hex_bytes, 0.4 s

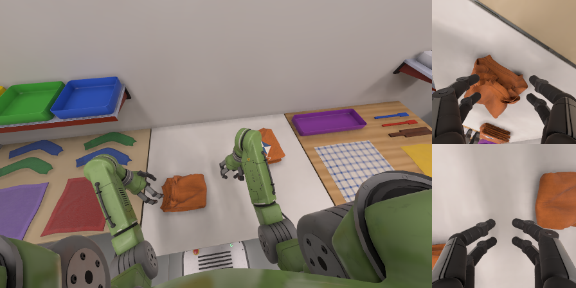R 66 683 313, -17 98 -2, -98 -17 -11, 28, tips 18 -22 147, 18 22 146, -18 22 146, -18 -22 147. L -275 699 239, 37 93 4, -55 19 81, 86, tips 18 51 147, 18 -51 147, -18 -51 147, -18 51 147. Base. Head -8 55. Camera 1607, 0 82 57, 100 0 0

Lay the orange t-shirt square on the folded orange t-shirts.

8C7A859567A280D824C7B8008008008008008008008008008008008007E77F98257E5826ABC50F800800800800800800800800800800800800800800800800800
